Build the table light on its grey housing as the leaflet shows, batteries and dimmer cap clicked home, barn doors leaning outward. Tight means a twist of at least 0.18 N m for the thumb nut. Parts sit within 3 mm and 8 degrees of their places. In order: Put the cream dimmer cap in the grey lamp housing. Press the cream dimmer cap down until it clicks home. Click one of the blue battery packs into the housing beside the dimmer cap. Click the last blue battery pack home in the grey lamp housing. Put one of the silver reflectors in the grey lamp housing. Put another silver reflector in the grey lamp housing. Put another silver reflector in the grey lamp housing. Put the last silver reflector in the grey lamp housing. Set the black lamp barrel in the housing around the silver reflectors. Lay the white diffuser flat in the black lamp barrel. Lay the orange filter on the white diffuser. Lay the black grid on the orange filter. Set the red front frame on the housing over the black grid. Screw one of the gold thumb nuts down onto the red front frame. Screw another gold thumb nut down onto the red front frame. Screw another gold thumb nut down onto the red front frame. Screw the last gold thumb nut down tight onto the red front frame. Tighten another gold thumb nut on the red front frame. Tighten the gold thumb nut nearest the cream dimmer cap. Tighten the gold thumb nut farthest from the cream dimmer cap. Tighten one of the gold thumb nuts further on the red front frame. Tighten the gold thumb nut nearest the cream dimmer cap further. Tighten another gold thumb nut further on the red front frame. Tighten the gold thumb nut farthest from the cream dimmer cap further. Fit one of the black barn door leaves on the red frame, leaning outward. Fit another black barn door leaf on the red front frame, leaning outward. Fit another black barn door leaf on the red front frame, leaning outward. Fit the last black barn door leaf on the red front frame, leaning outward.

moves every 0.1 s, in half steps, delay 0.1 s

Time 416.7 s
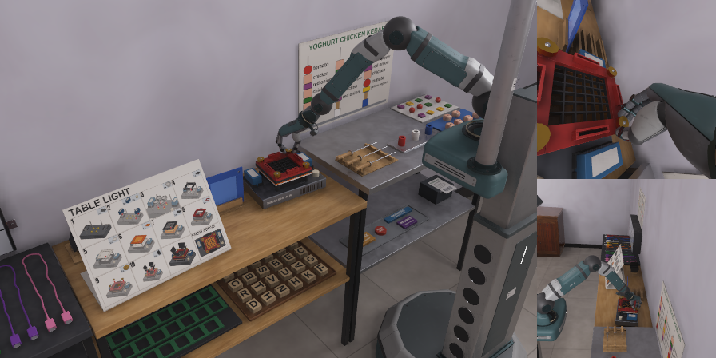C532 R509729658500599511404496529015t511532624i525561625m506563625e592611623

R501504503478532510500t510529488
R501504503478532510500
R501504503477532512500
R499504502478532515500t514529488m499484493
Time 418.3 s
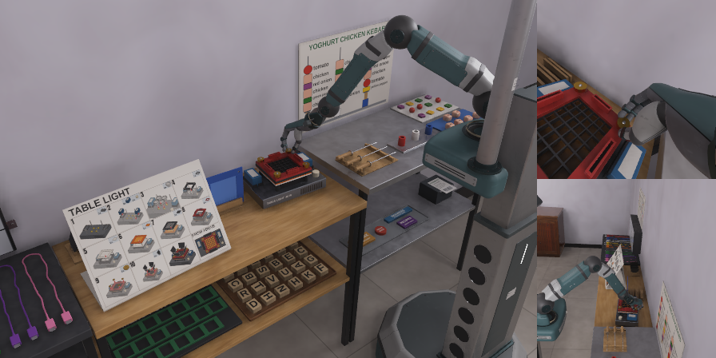C532 R509728658475595482432496573015t508533623i523561625m506564625e593611625

hold
hold
Rt512518495i498490497m500491497
Rt501502500i500499500m500499500
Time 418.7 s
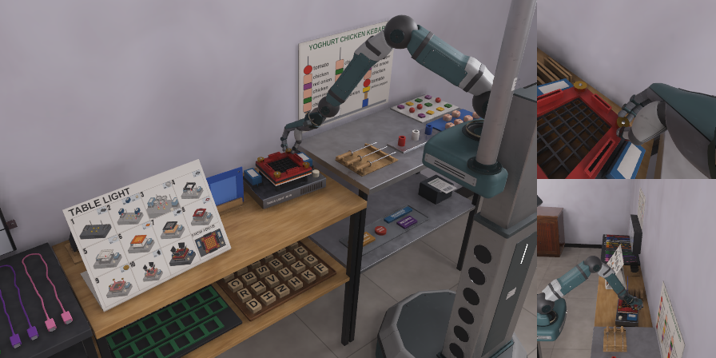C532 R509728658475595482432496573015t510532624i523562625m505563625e593611625

Rt500498500i500502500m500502500
Rt500497500i500504500m500504500
R498502499t503492500i500507500m500507500
Rt506492500i500506500m501508500
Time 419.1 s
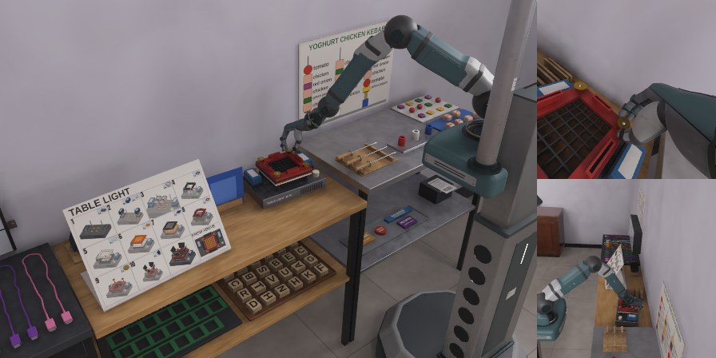C532 R509728658475595482432496573020t508530624i523564626m505566625e593611625

Rt507493500m501503500
Rt506495500i500501500m501499500
R500502500501498498500t504498501
R499504497505494498500
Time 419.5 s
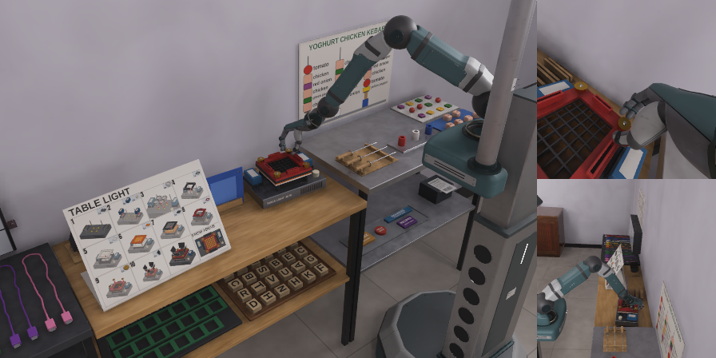C532 R509728658475595482432496574033t515523624i523570626m506571625e593611625

R497504497513484495500t502499501
R498504495523470488500
R497504497531460483500t500499501
R499504497536454483500
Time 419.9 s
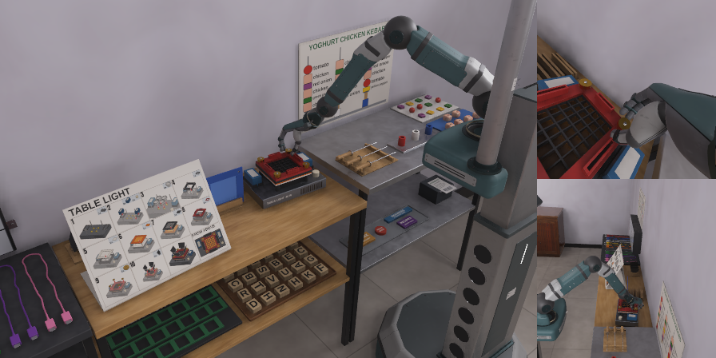C532 R508729658481597488424493565031t519523624i523570626m507570625e592611624

R501504498538452484500t496499500
R501506498538452484500t495498500
R502506496538452484500t494498500
R502508496536454483500t494497500
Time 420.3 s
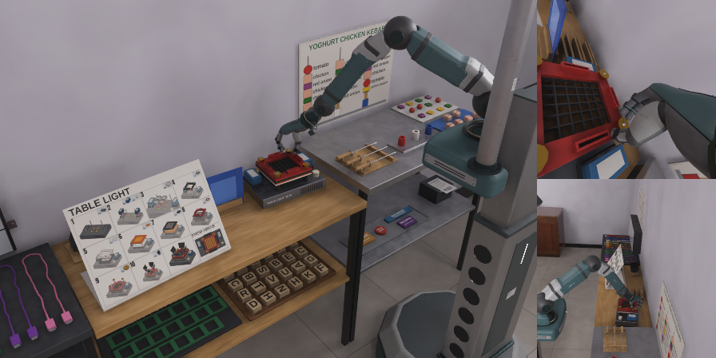C532 R508728658495599513405491530030t518525624i523570626m507570625e592611622

R503508499531460485500t495496500
R500504500521472492500t498498500
R503504499513484495500t501501500
hold
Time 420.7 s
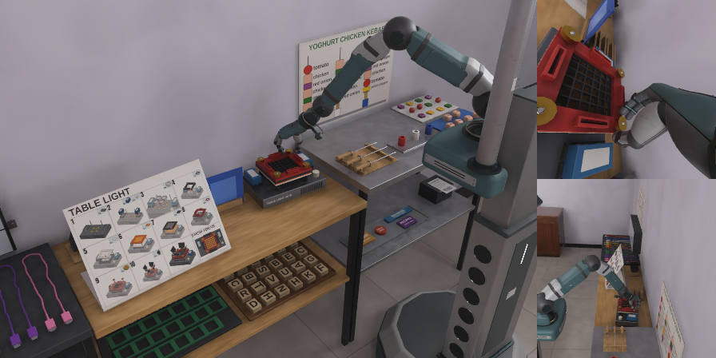C532 R509728658497595530400496506033t513522624i523570626m507570625e591611622

Ri501500500
hold
Ri501499500
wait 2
Rt501505500i501495500m500495500
R504506500i500495500
Ri500494500m500495500
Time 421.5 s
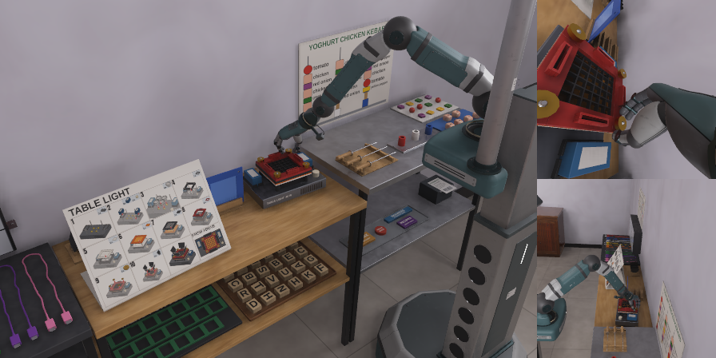C532 R509728658497595532400496503027t515526624i524568626m507567625e591611622

R504508502499502497500t500499500i500494500m500495500
R503506503489512500500i500493499m500495500
R503506503478524499500i500493499m500495500
R503506503473530501500i500493500m499500500
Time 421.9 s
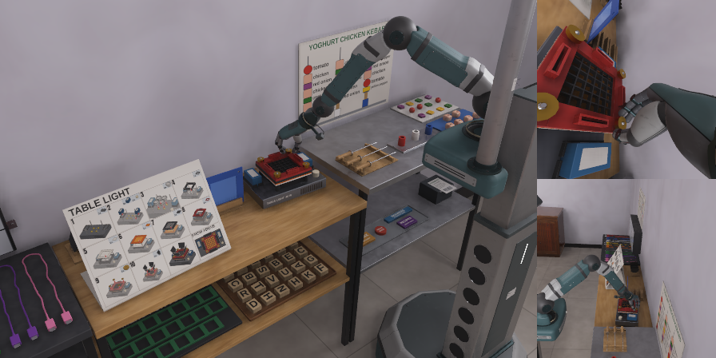C532 R509728658498596529400496506022t515526624i524564626m507563626e591611622

R503506503475530502500t501505499i500498499m500497498
R505504502476532505500t502517496i499493497m499491496
R505504502475532507500t503527491i498488495m499486494
R504504502475532507500t503528490i497486495m499484493
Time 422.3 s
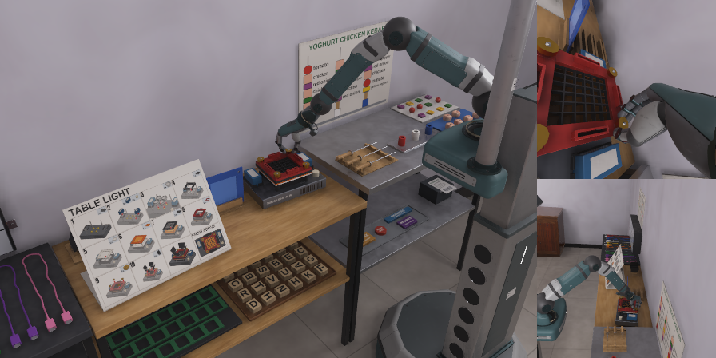C532 R509729658499599512404496528017t515529624i524560625m506563625e591612623

R504502502476532509500t504528489m499482492
R504502502478532510500
R505504502477532512500t507528489
R503504503478534515500t509527489
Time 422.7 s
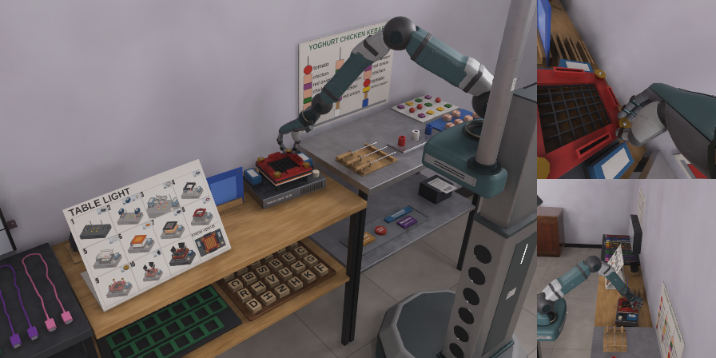C532 R508729657493600495414496551015t511531623i523558625m505563625e592612624

R503504503478532515500
R504504502480530515500
R502506501482528516500
R502506501486520511500t513528489m500481492
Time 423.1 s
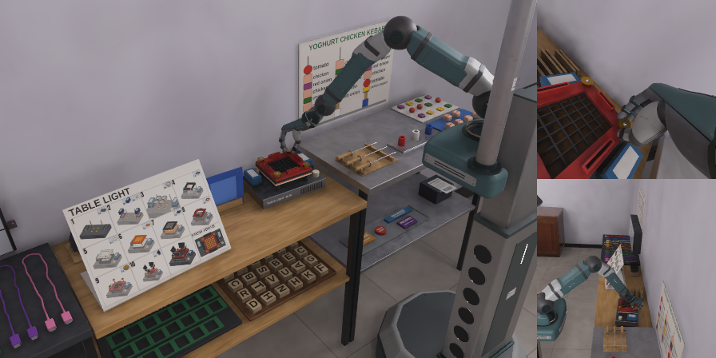C532 R508728658481597485426496567015t508531623i523558625m505563625e592611624

R501506498491510505500
R501506498t515528489
hold
hold
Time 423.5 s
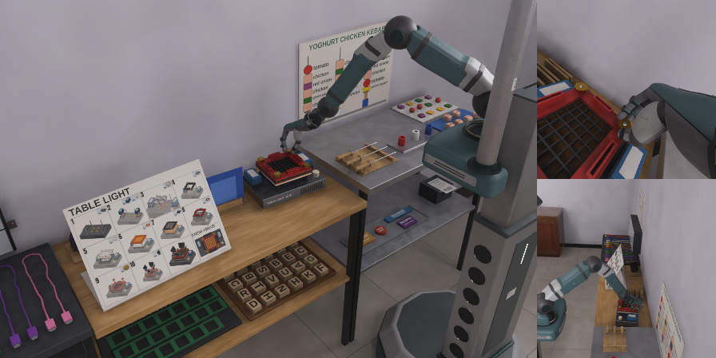C532 R508728658474595482432495573015t508530623i523558625m505564625e592611625

R500500500500500500500t516529489
hold
hold
Rt516529488
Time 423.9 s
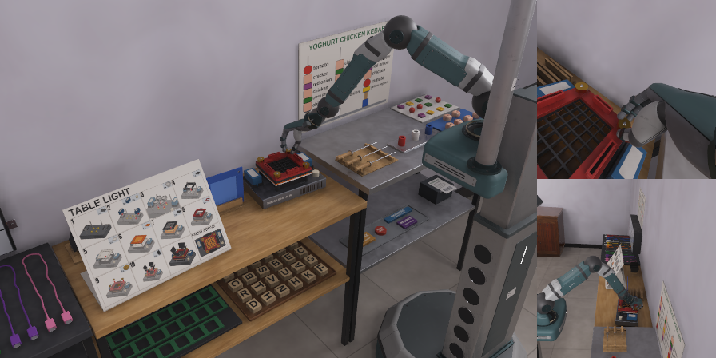C532 R508728658475595483431495573015t509530623i523558625m505564626e593611625

R500500500500500500500
hold
Rt517529488i498488494
hold
Rt513521493i498491496m500486494
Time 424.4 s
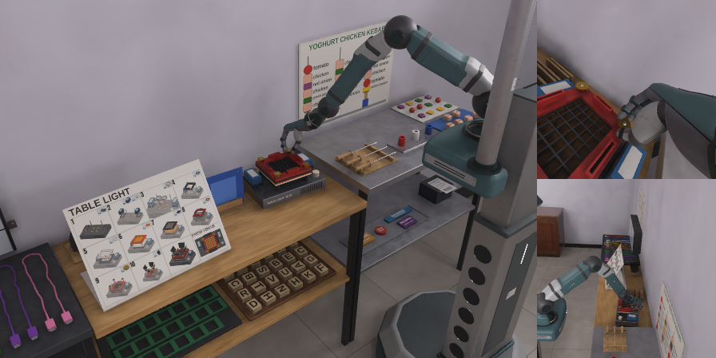C532 R508728658475595483431494572015t510530623i524558625m505564626e593611625

Rt502506499i499498500m500496499
Rt490493501i500504501m500502500
Rt489485503i500507501m500505500
Rt488484502i500509501m500506500
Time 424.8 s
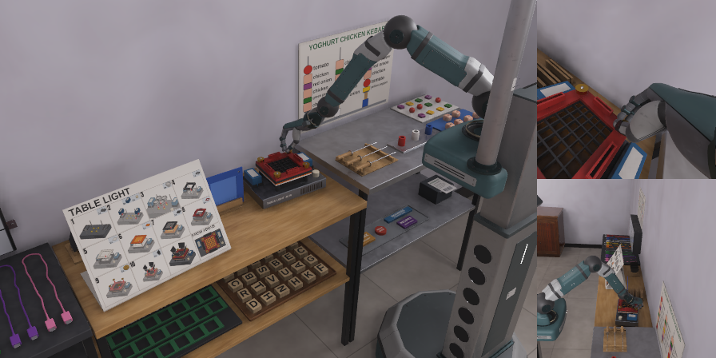C532 R508727658474595483431494572008t523538621i523557624m504564626e593611624

Rt488483502i500510501m501507500
Rt495491501m502504500
Rt501498501i501505501m502501500
Rt503501501
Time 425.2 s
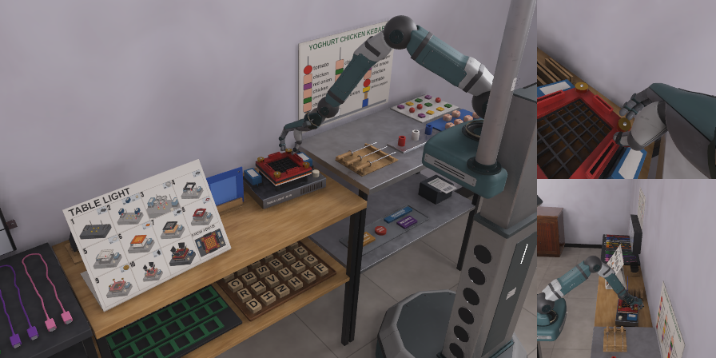C532 R508728658475595483431495573033t511522624i523568625m506571626e593611625

R500504500501498498500t504502501i500501500
R498506499507490494500
R499506497518476488500
R499506497529462484500t501501500
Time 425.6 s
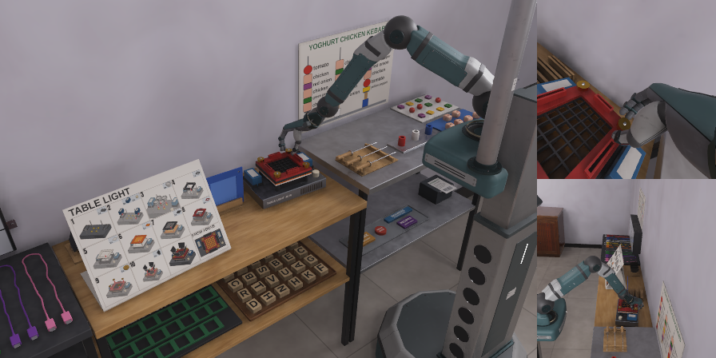C532 R508728658480597487426494567032t516523625i524569625m507570626e592611624

R499504497536456483500
R499506497538452484500t497501500
R499506497538452484500t497500500
R502506496538452484500t496500500
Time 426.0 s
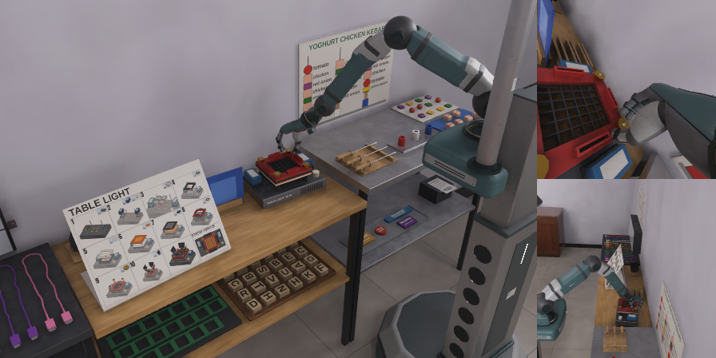C532 R508728658493599508407491536029t518526624i524570625m507570626e592611623

R501506498536454483500t495498500
R503508499533458484500
R501506498525468489500t497497500
R501504498516480494500t500499500
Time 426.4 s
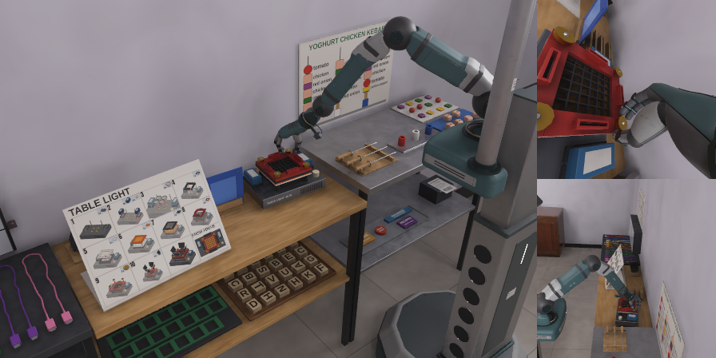C532 R509728658498596527401495509030t514525624i523570625m507570626e591611622

Rt501500500
R503504499503496499500t502500500i501500500
R503504499501498498500
hold
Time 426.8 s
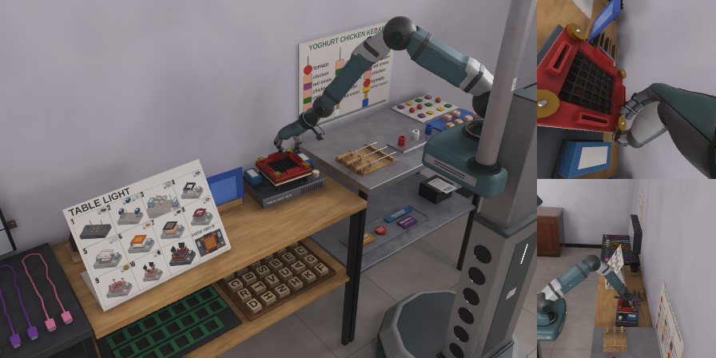C532 R509728658497595532400496502031t515524624i523570625m507570626e591611622

hold
R504506500t500505500i501496500m500494500
Ri500496500
R504506500i500495500m500494499
R504506500496502498500t500504500i500495500m500494500
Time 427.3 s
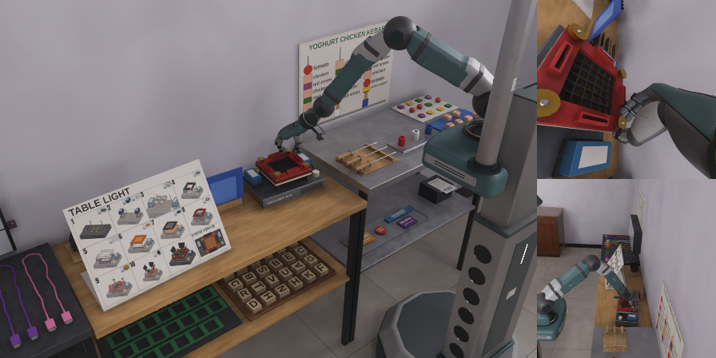C532 R509728658497595532400496502023t515528624i524568626m507565625e591611622

R504506502487512499500t500499500i500494500m500495500
R503506503478524499500i500494500m500500499
R503506503475530502500i500494500m500500499
R503506503474532504500i500493500
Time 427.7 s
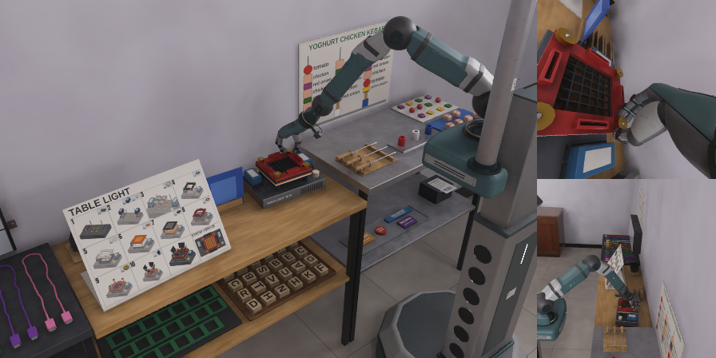C532 R509728658499597523401496514022t515527625i524564626m507564626e591611622

R504506502474532504500t500502500i500498499
R504504502476532505500t501513497i499493497m499494498
R504504502477532507500t502524492i498489495m499488495
R503504503478532510500t504529488i497485494m499484493
